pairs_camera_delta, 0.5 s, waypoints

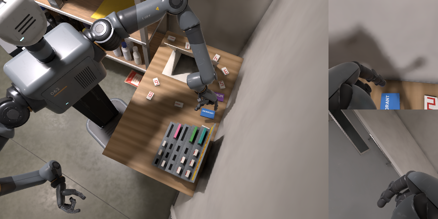R -396 442 938, 93 34 11, -26 86 -43, 23, tips 16 19 123, 26 74 125, 6 44 75, -13 40 67. L 229 -9 1092, -11 63 77, -97 9 -22, 63, tips 17 8 123, 28 -100 125, 6 -43 75, -13 -40 67. Base. Camera 1145, 0 -31 -95

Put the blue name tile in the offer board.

R: position x=+0 y=+0 z=+0 grip=+1 thumb thumb_x=+0 thumb_y=+0 thumb_z=+0 index index_x=+0 index_y=+0 index_z=+0 middle middle_x=+0 middle_y=+0 middle_z=+0 ring ring_x=+0 ring_y=+0 ring_z=+0 | L: position x=+36 y=-4 z=+51 rotation rx=-0.3 ry=+13.1 rz=+13.7 thumb thumb_x=+0 thumb_y=+0 thumb_z=+0 index index_x=+0 index_y=+1 index_z=+0 middle middle_x=+0 middle_y=+0 middle_z=+0 ring ring_x=+0 ring_y=+0 ring_z=+0 | base forward=+0 left=+0 turn_left=+0.0
